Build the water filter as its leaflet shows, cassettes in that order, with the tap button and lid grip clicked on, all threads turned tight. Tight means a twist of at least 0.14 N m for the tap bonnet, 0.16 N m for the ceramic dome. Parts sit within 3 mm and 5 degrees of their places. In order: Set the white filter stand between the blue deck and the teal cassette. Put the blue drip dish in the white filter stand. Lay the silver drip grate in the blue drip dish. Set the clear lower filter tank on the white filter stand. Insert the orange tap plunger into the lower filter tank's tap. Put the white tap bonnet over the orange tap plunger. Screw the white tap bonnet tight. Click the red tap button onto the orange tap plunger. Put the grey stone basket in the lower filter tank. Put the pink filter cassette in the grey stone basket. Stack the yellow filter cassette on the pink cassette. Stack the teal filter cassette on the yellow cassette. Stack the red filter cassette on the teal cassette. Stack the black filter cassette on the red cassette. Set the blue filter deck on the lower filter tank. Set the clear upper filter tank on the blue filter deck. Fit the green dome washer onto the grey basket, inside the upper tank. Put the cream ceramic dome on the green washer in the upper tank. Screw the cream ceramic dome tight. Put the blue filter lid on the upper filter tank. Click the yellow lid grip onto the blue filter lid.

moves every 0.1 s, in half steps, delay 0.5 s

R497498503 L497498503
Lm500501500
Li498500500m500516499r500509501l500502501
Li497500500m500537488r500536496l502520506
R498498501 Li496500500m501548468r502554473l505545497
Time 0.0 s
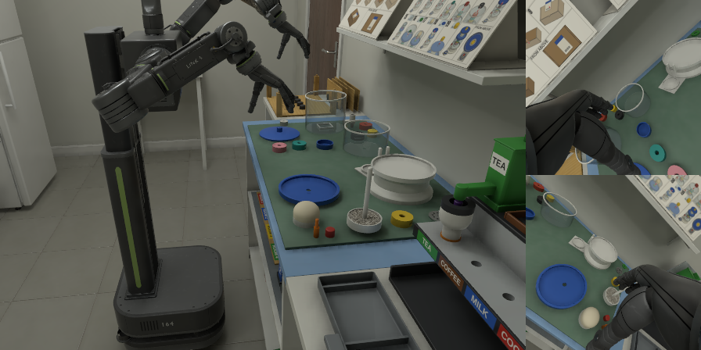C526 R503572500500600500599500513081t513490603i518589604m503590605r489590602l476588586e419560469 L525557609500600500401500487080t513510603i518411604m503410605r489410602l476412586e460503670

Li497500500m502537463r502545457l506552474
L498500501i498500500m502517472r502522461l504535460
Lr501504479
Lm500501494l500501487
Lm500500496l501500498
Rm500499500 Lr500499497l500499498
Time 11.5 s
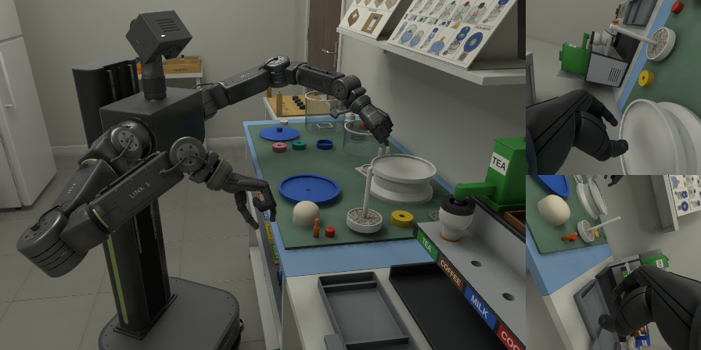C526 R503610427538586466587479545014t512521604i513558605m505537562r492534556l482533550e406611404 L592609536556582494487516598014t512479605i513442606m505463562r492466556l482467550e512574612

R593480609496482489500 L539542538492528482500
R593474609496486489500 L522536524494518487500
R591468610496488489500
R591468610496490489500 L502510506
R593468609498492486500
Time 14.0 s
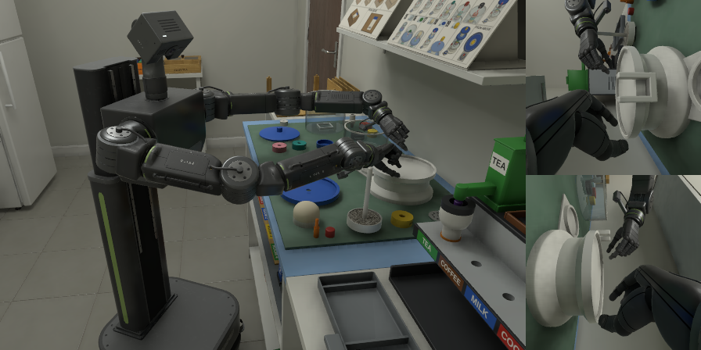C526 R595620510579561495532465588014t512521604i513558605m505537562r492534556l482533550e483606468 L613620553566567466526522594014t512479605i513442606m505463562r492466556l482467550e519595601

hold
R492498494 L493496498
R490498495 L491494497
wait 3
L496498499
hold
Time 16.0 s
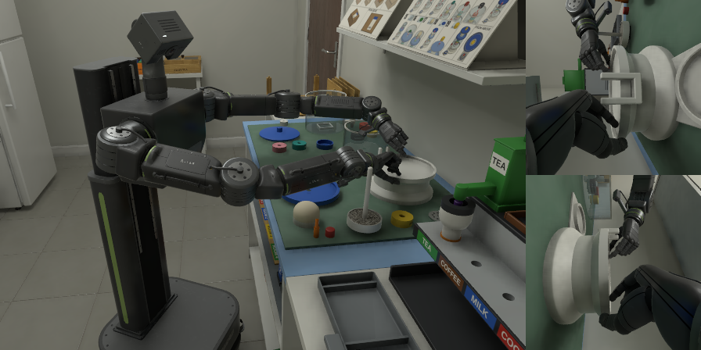C526 R595626509579561495532465588009t513525604i513555605m505537562r492534556l482533550e483607467 L613626552566567466526522594006t512474605i513447606m505463562r492466556l482467550e519598600

Rt500504500i501496500 Lt500498500
Rt500504500i501496500 Lt501487495i502514495m500500499r500500499l501500499
Rt500504500i500501500 Lt503476489i504525488m500500497r500500497l501500498
Rt500501500i500498500 Lt505469482i507531481
Rt501511496i502487495m500500499r500500498l500500499 Lt505470483m500500497l500500498
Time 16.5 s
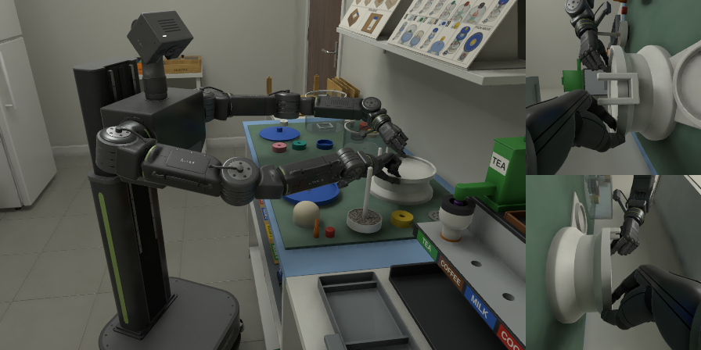C526 R595627509579561495532465588001t513530604i513550605m505537562r492534556l482533550e483607467 L612626552566567466526522594000t512469605i514454606m505463562r492466556l482467550e519598600

Rt502521490i504476489m500500497l500500498 Lt505469483i507531481m500500497r500500498l500500498
Rt504528484i506470482r500500497l501500498 Lr500500498
Ri506471483m500500497l501500498 Lm500500497r500500498l501500498
Ri506470483m500500497r500500498l501500498
Rt504526486r500500498 Lm500500498r500500498l500500498
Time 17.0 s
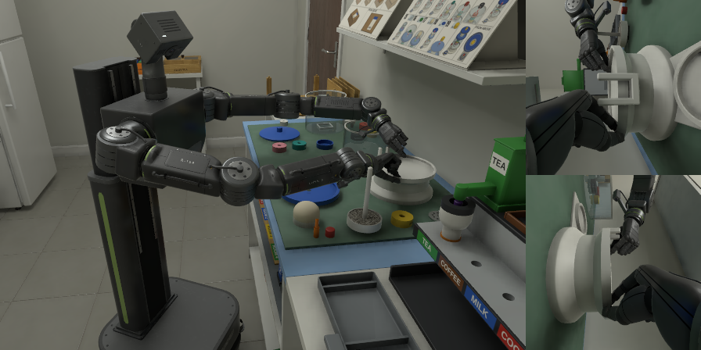C526 R595627509579561495532465588000t513534605i513549606m505537562r492534556l482533550e483607467 L613626552566567466526522594000t512467604i514456606m505463559r492466553l482467548e519598600

Rm500500497r500500498l500500498 Lm500500498r500500498
hold
Rm500500498r500500498l500500498 Lm500500498r500499498l500499498
Rm500500498r500500498
R494494500 L496496499
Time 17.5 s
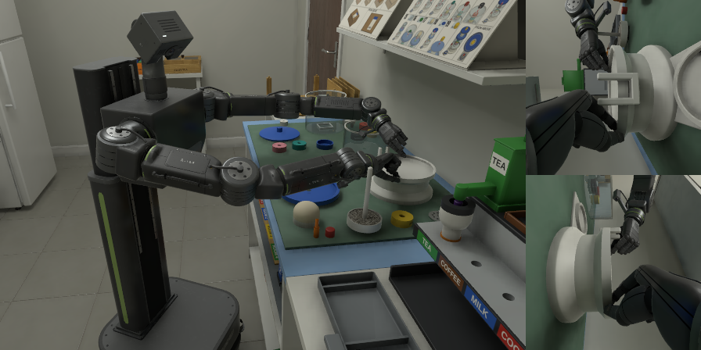C526 R595627509579561495533465588000t512536603i513547605m505537557r492534552l483533547e483607467 L613626552566567466526522594000t512467604i514456606m505463555r492467550l482467545e519598600

R493482498m500500498r500501498l500501498 L493484498501500502500
R488470495500498500500e503480484 L487470498501498502500m500499499r499499499l500499500
R476460489500494500500e496482461 L469460493500496500500
R457454482502490499500 L445452490500490500500
R436454476502486499500t504527485m500501499r500501499l500501500 L417454484499486498500
R423458469502484499500 L398454482499484498500
R416460465500482500500 L386456477499482498500
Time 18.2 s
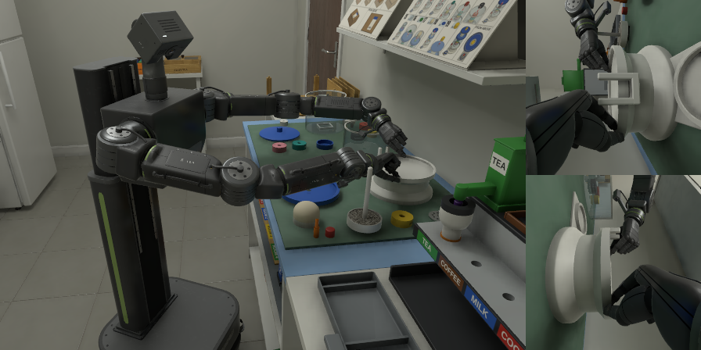C526 R595626509579562495533465588000t513535604i514546605m506537554r492534548l482534543e483606466 L613626552565568466526522594000t513467604i514456606m505463553r492466548l482466543e519597601

R411462463500480500500 L378458473498480501500
R410462461500478500500 L373460470498480501500
R410464459500478500500 L373462468498480501500
R414468458500478500500 L376468465497480499500
R417476457500478500500 L383474461497482499500e466474532
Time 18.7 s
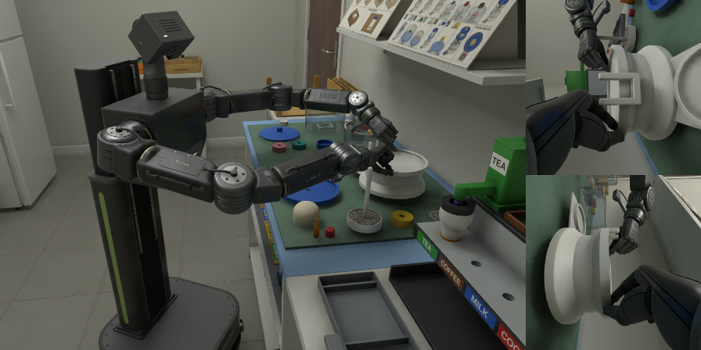C526 R585619505579562502525465590000t513535604i514547605m506538553r492535547l482535543e479605450 L599619550568568473517521596000t513467604i514456606m505462552r491465547l482465543e510593620

R429490455502480499500 L400490460497484499500e479486519
R445506458502482499500 L417504461498486501500e490496509
R465522467502486499500 L442520470498486501500
R481530479499488498500 L462528480
R490522488 L480522489497492499500
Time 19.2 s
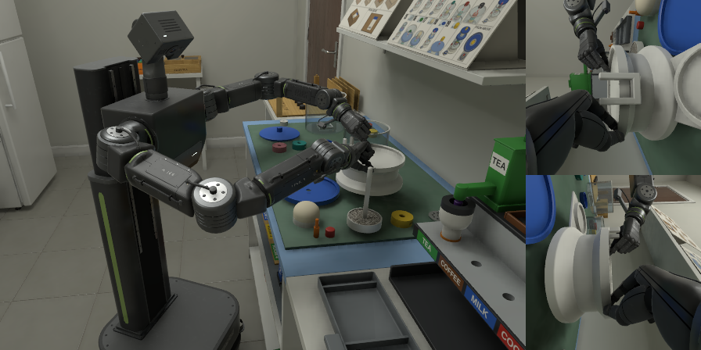C526 R569614499577562513512465593000t513535604i514547605m506538553r492535547l482535543e470607435 L576613545572568483503521598000t513467604i514456606m505462552r491465547l482465543e499586632

hold
hold
R493494498502500499500 L493496498
R493494498
hold
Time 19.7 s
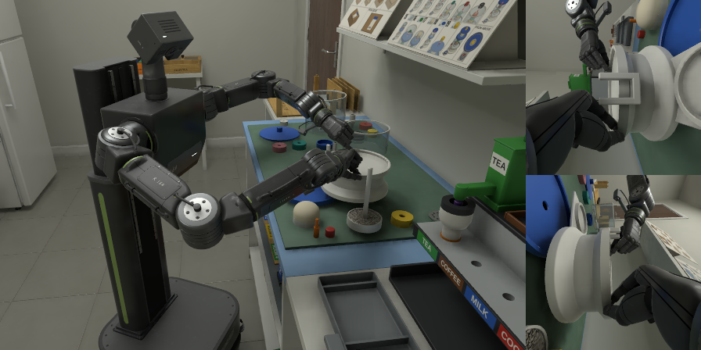C526 R563618493576562520503465594000t513535604i514547605m506538553r492535547l482535543e465613430 L566617540573568489495522597000t513467604i514456606m505462552r491465547l482465543e498587633

L496492499
R496484499e503484501 L494484500e503486497
R496468499e503466501 L494468500e503470497
R495446497e503448501 L494448500e503452497
R493432498e503438501 L494432500e503440497
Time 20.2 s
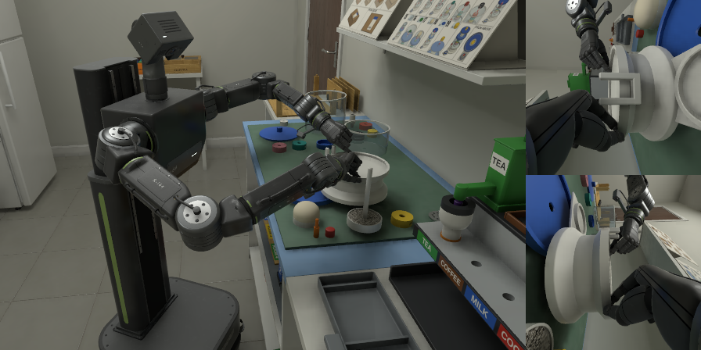C526 R562619493576562521503465594000t513535604i514547605m506538553r492535547l482535543e464613430 L565618539573567489494522597000t513467604i514456606m505462552r491465547l482465543e498587633

R493424498e503434501 L496424499e503434497
R493426498e503434503 L496424499e503434497
R495436497e501440504 L496436499e503438497
R496454499e501458504 L496454499e505454496
hold
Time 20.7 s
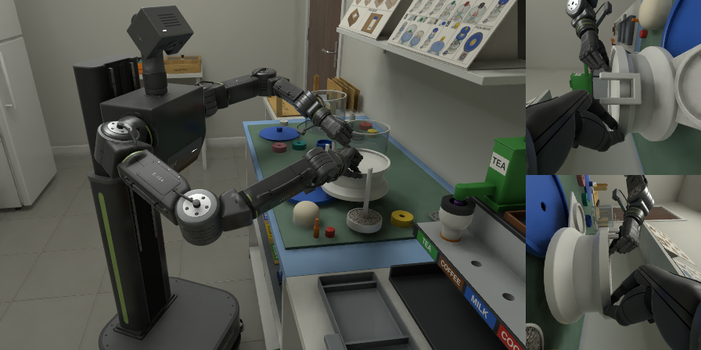C526 R563613493576562521503465593000t513535604i514547605m506538553r492535547l482535543e464607430 L565612539573568489494522597000t513467604i514456606m505462552r491465547l482465543e498582633

hold
hold
hold
R493492498
hold
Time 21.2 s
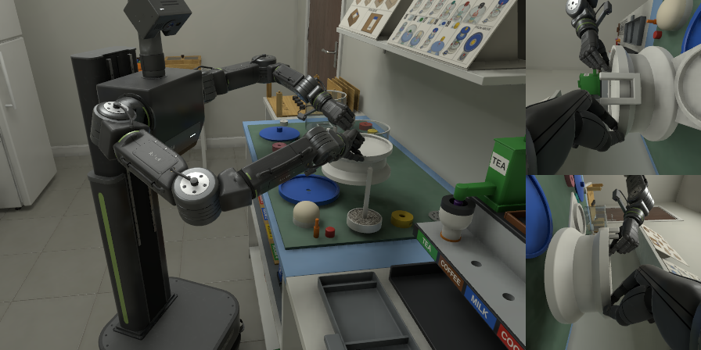C526 R562602493576562521503465593000t513535604i514547605m506538553r492535547l482535543e464596430 L565602539573567489494522597000t513467604i514456606m505462552r491465547l482465543e498571633

hold
B500499503
B501497511
B502493523
B502488536
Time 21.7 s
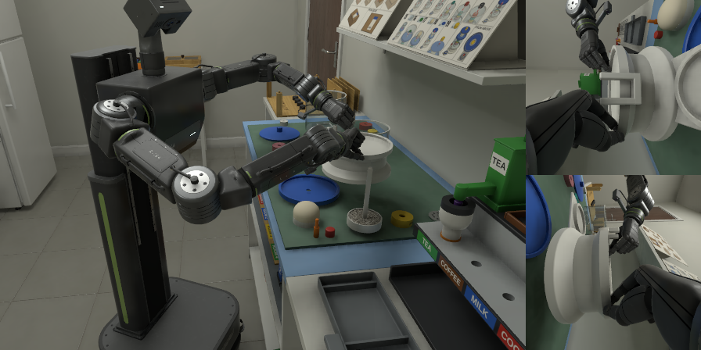C526 R563602493576562521503465593000t513535604i514547605m506538553r492535547l482535543e464596430 L566602539573568489494522597000t513467604i514456606m505462552r491465547l482465543e498571633

B503485547
B504482557
B505479565
L496494499 B505477572
B506476577
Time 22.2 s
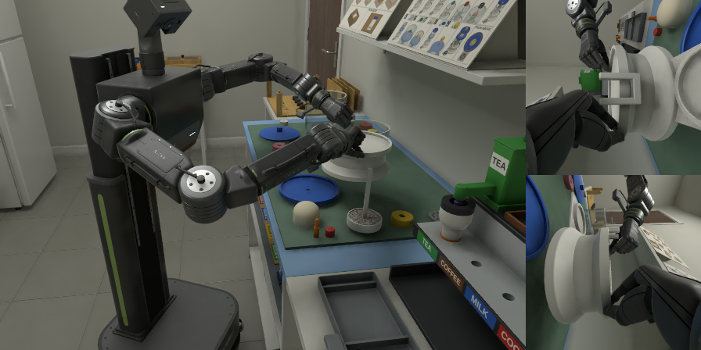C526 R564602499575562526497465594000t513535604i514547605m506538553r492535547l482535543e470596431 L565602546573568493488522597000t513467604i514456606m505462552r491465547l482465543e492571635

Rt504526486i506471482r499501499 B507475580
B507474581
B506475580
B506476576
B506478571
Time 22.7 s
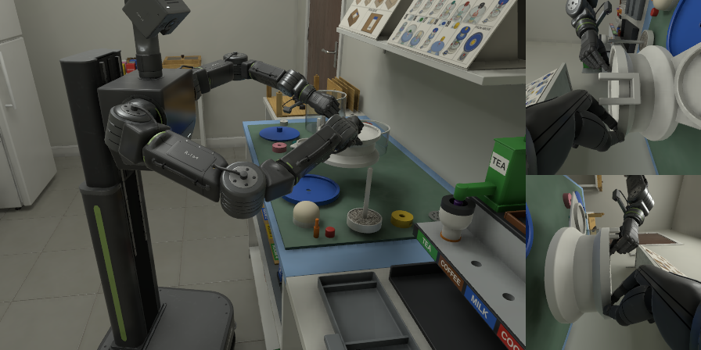C526 R567602526566562543475465590000t513535604i514547605m506538553r492535547l482535543e492596437 L556602571573567511466522591000t513467604i514456606m505462552r491465547l482465543e464571640

Lt506469483i507531482r500499500 B505480564
B504482555
B503485544
B502489533
B501494522
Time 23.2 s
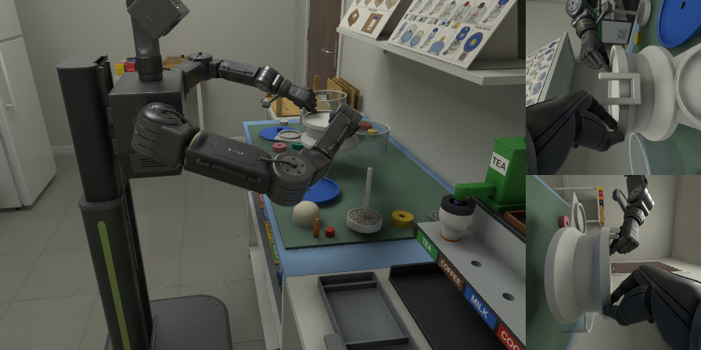C526 R563602556552562559451465580000t513535604i514546605m506538553r491536547l482535543e516596450 L540602597567567531442522578000t513467604i514456606m505462552r491465547l482465543e432571638

hold
hold
hold
hold
hold
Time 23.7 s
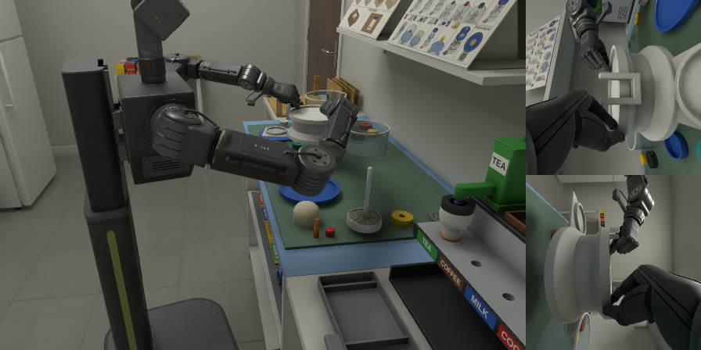C526 R557602572542562566440465571000t513535604i514546605m506538553r491536547l482535543e526596459 L528602608562567540431522569000t513467604i514456606m505462552r491464547l482465543e415571633

R501502491500496500500 L496502487500496500500
R508512487500492500500 L497512478500492500500
R515524481502486499500 L498524467500486500500
R520532477502482499500 L500532458502482499500
R525542473502478499500 L501540449502478499500
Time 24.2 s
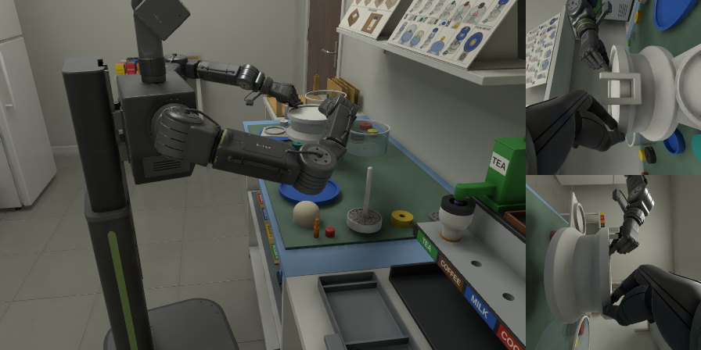C526 R557602572542562567439465571000t513535604i514546605m506538553r491536547l482535543e526596460 L528602609562568541431522568000t513467604i514456606m505462552r491464547l482465543e415571633

R529546472502476499500 L501546443502476499500
R531552472502474499500 L500550439499474498500
R529552472502474499500 L499550437499474498500
R525550473500476500500 L501546441499476498500
R522542476500478500500 L500542448502478499500
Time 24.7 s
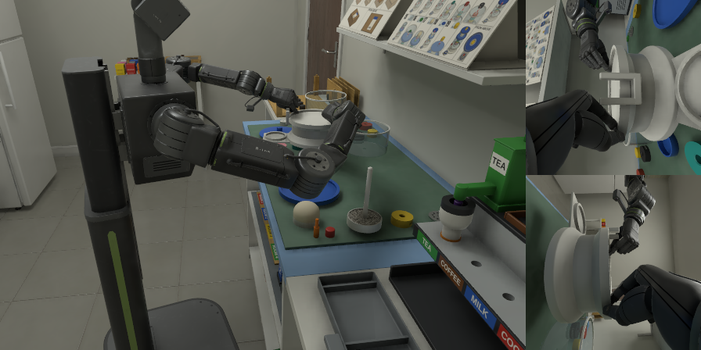C526 R560607570536561570433465566000t513535604i514546605m506538553r491536547l482535543e525601461 L528607603557568546425522562000t513467604i514456606m505462552r491464547l482465543e420574633

R517534480500482500500 L498536454502480499500
R514526483500484500500 L499528463502484499500
R507516487 L498516473
R501506491500494500500
L495498491500498500500
